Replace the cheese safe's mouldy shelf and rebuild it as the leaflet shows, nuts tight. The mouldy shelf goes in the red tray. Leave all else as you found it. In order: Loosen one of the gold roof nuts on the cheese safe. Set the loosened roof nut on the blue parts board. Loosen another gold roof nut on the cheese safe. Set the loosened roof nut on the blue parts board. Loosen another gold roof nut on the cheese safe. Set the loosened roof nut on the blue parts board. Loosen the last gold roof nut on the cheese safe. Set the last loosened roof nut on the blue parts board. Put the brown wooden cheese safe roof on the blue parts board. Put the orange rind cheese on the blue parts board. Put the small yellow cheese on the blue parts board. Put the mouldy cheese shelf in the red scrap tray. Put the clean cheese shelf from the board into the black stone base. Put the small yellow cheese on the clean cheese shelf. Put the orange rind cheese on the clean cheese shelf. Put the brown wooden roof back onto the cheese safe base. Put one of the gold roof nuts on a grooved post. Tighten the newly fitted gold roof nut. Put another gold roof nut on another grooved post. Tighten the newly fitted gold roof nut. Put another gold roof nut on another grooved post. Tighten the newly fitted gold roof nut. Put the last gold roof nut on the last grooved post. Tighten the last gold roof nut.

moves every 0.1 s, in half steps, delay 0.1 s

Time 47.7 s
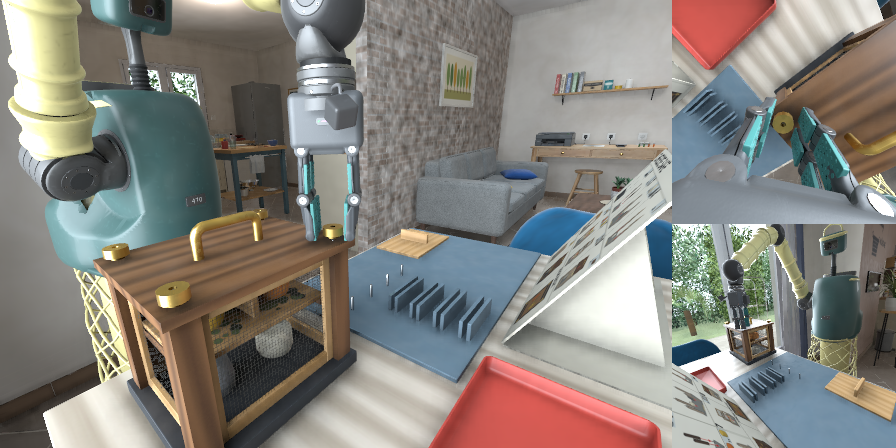C518 R498532344500600500400500509029e402412384

R498500501500490500500
R498500501500462500500
R498500501500432500500
R498498501501410502500e465520428
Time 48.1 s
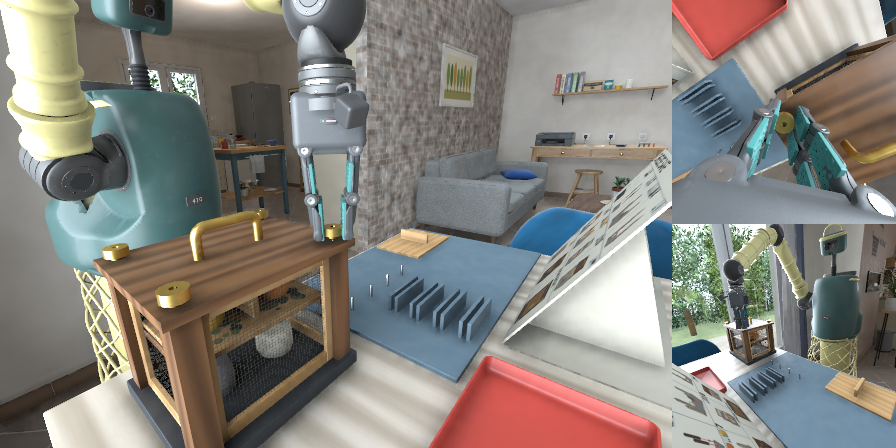C518 R499532344500600499402500482021e399413379

R498498501501396502500
R498498501501390502500
R499498503501390502500e465538419
R501498502501390502500
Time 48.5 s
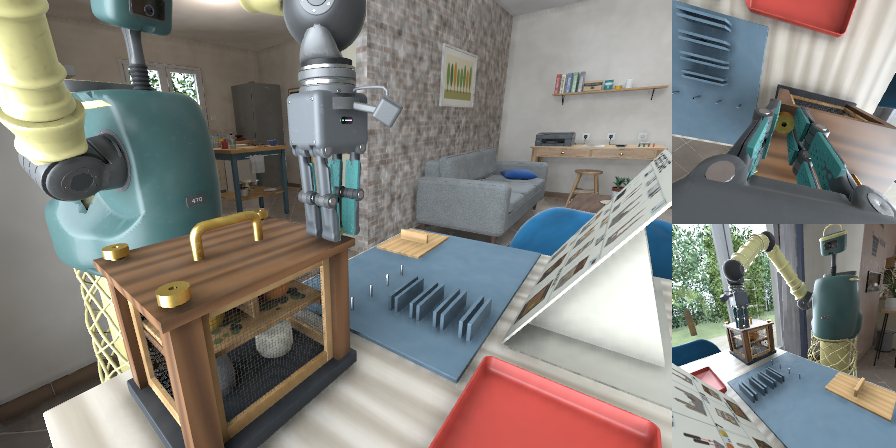C518 R498532344500600499445499416021e392419362

R500498500503390501500
R501498502502390499500
R501496502500390500500e477548435
R501496502501392502500
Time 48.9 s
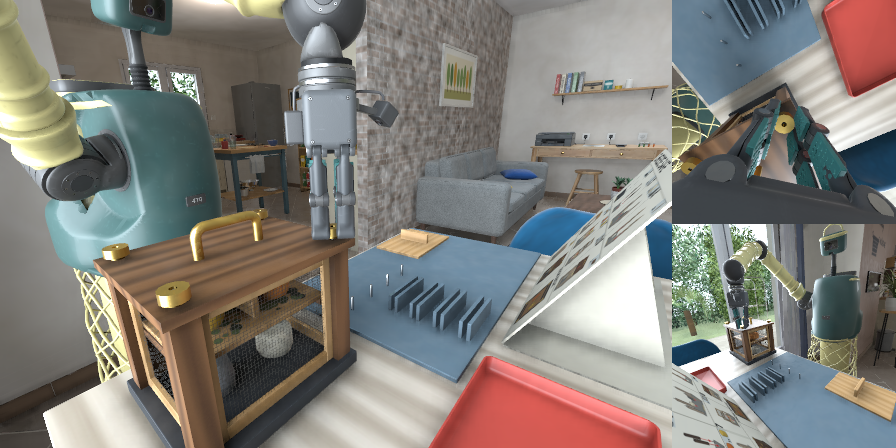C518 R498532344500600499526499403021e387429347

R500496500503392501500
R501496502502392499500e484548447
R501496502500390500500
R501496502500390500500
